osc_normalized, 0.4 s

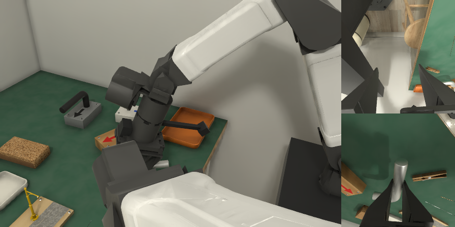R 453 -207 54, 31 10 -94, -56 82 -10, 18. L 285 49 111, -5 -51 -86, 99 5 -9, 75. Camera 207 265 557, 32 -77 -56, -91 -40 4

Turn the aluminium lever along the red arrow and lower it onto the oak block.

[0.046, 0.002, 0.060, 0.224, -0.195, -0.282, 0.78, 0.000, 0.000, 0.000, 0.000, 0.000, 0.000, -1.00]
